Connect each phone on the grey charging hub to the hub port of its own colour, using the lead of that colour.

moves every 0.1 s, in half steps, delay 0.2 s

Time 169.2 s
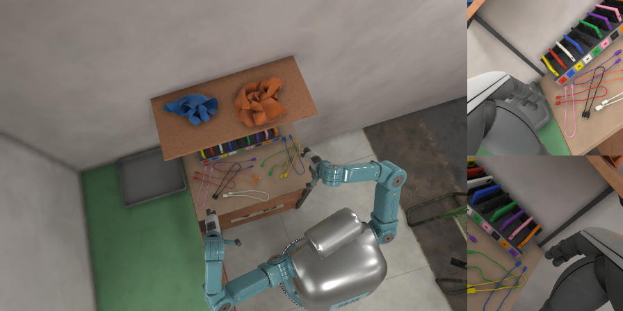C571 R553820342500600500467500594096t515488623i521606624m504606625e626804326 L454825281500600500533500406096t515512623i521394624m504394625e457830210

hold
Lm500502500
Li498500500m500519499
Li496500500m500544485
Li495500500m501556462
Lm502543456
Li498500500m502519467
Lm501505486
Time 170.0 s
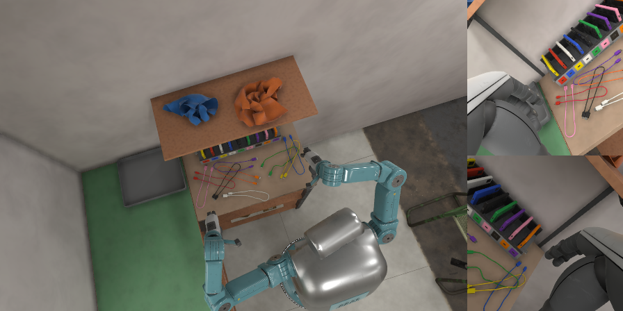C571 R553820342500600500467500594096t515488623i521606624m504606625e626804326 L454825281500600500533500406073t515512623i517395624m505452593e457830210

Lm500502493
Lm500500495
R500496500 L500498500
R501490497e498494501 L501490497e504488495
R502480496e497488499 L502480496e506476491
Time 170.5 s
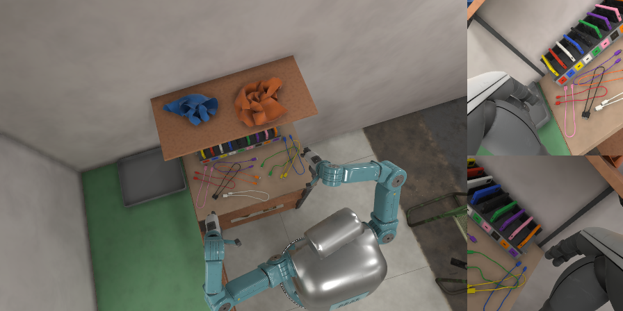C571 R553820342500600500467500594096t515488623i521606624m504606625e626804326 L454824281500600500533500406072t515512623i516395624m506456574e457829210

R502470496e498478497 L502470496e507466488
R501464497e498470494 L501464497e508456487
R499456498e496464491 L499456498e510448486
R501448497503500501500e497460488 L502448499503500501500e513442487
R502444499e496458486 L502444499e514438488
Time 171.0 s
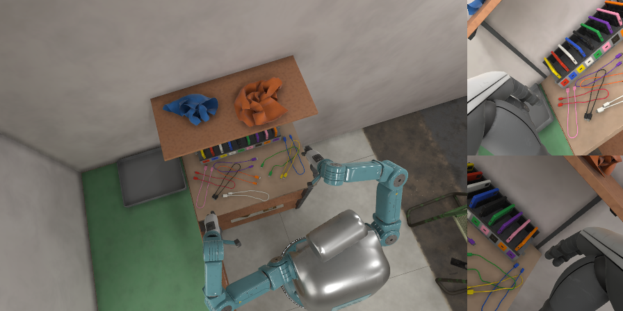C571 R553811341500600500467500594096t515488623i521606624m504606625e625797325 L454816280500600500533500406072t515512623i516395624m506456574e459819207

R500450500e498460487 L500452500e511442488
R500456500e498460487 L500456500e511444491
R498460501e499462488 L500460500500500500500e508450490
R500460500e499462488 L500458500e507450493
R500460500e501462490 L500460500e506452491
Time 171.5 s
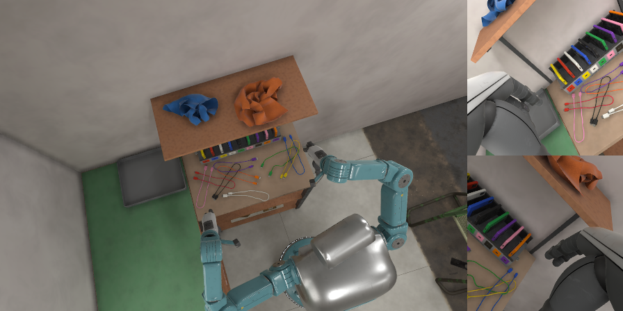C571 R553799341500600501467499594096t515488623i521606624m504606625e625789322 L455804280500600501533501406072t515512623i516395624m506456574e462807205

R500458500e499460488 L500458500e507450493
R500458500e499460488 L500458500e507450493
R500460500e499462491 L500460500e506452494
R500458500e498462489 L498458501e506450494
R498458501e498460489 L498458501e506450494
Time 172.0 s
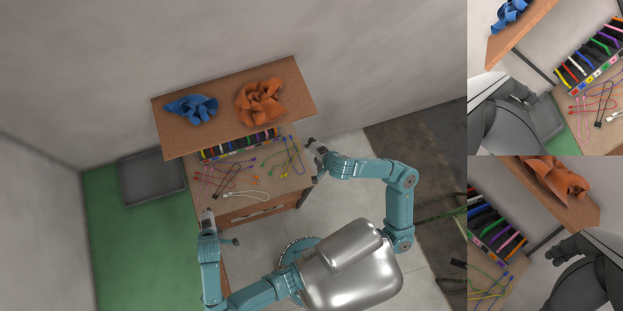C571 R553787341500600501467499594096t515488623i521606624m504606625e624776318 L455792280500600501533501406072t515512623i516395624m506456574e464791203

R498458501e498458489 L500456500e506448494
R500456500e498458489 L500456500e506448494
R501458502e499460491 L500458500e506450494
R501458502e498460489 L499460503e505452497
R499462503e499460491 L499460503e505454497
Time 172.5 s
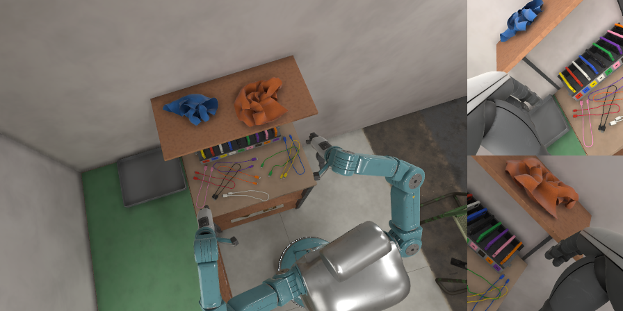C571 R553777341500600501467499594096t515488623i521606624m504606625e624768316 L455782280500600501533501406072t515512623i516395624m506456574e466780201

R498462501e499460491 L500460500e505452497
R500460500498500501500e499460491 L500460500500500500500e504452495
R500456500e496460491 L500458500e503452498
R499458503e496460491 L499458503e504452499
R499460503e497462492 L499460503e503454498
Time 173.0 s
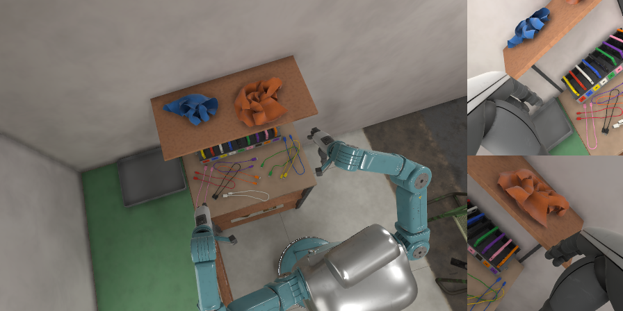C571 R553765341499600500467500594096t515488623i521606624m504606625e623755313 L454770280500600501533501406072t515512623i516395624m506456574e467765200

R500462500e497462492 L498460501e503454498
R500462500e497462492 L500462500500500500500e503456498
R498464501e496464493 L500464500e502458499
R499468503e498466497 L499468503e499462498
R499474503e503468501 L499474503e497466495
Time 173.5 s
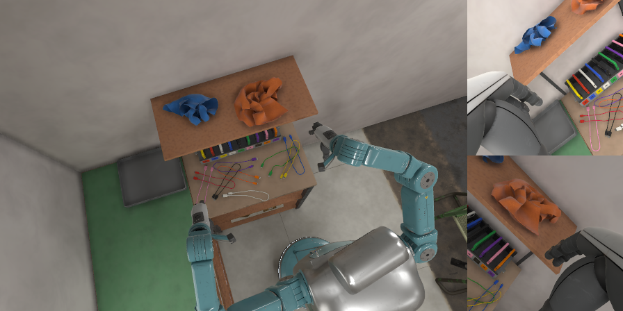C571 R553756342499600500467500594096t515488623i521606624m504606625e623747311 L454761281500600501533501406072t515512623i516395624m506456574e468756200

R501484502499500498500e504478502 L501484502e498476497
hold
L498500501
hold
hold
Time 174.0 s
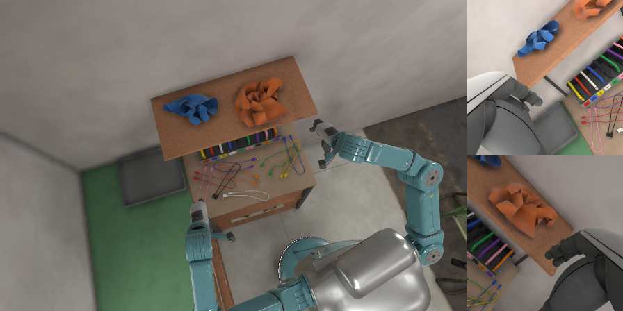C571 R553752342500600500467500594096t515488623i521606624m504606625e623741311 L454756281500600501533501406072t515512623i516395624m506456574e468749199

hold
R500498500
hold
L494508499499496498500
L484522498498490497500
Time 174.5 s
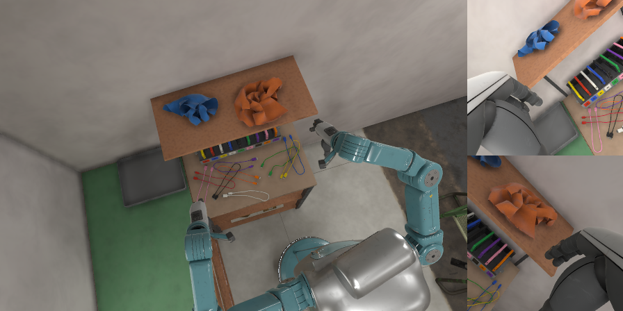C571 R553751342500600500467500594096t515488623i521606624m504606625e623741311 L454756281500600501533501406072t515512623i516395624m506456574e468749199

L474540498498480494500
L467558498499472491500e477536494
L463576498499466488500
L462592501500462486500
L466606506502458484500
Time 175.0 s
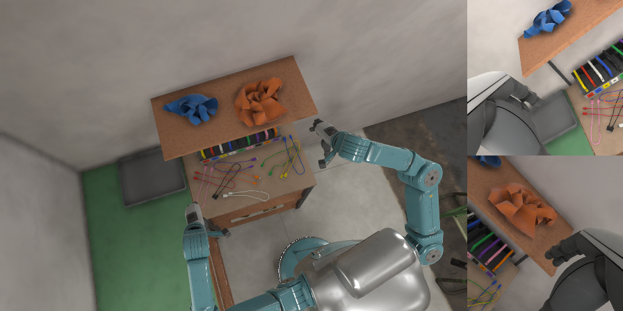C571 R553751342500600500467500594096t515488623i521606624m504606625e623741311 L449766281506600500548497412072t515512623i516395624m506456574e465753198

L474618515504456485500e466578496
L488628525507456486500
L503636534510458486500
L516642538509466489500
L520648537504476492500e478620524
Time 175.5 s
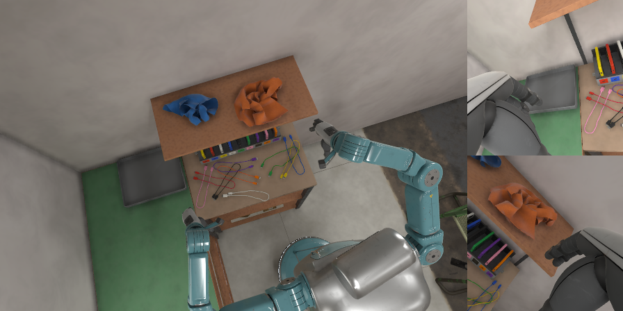C571 R553751342500600500467500594096t515488623i521606624m504606625e623741311 L443796285518598508576491436072t515512623i516395624m506456574e457771197

L527648537501486497500e486628536
L542640537500492500500e497626543
L562622545503496501500e507620550
L577606550506496501500e516614552
L589586551511498502500e526608553
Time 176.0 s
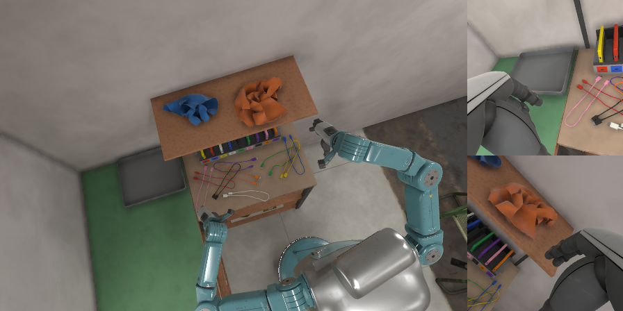C571 R552751342500600500467500594096t515488623i521606624m504606625e623741311 L451834295521597515585489449072t515512623i516395624m506456574e452802204

L597566551516500499500e535598551
L600548549518500498500e540588548
L601530546521500498500e542576549
L596516539521500496500e543566543
L584506532520500494500
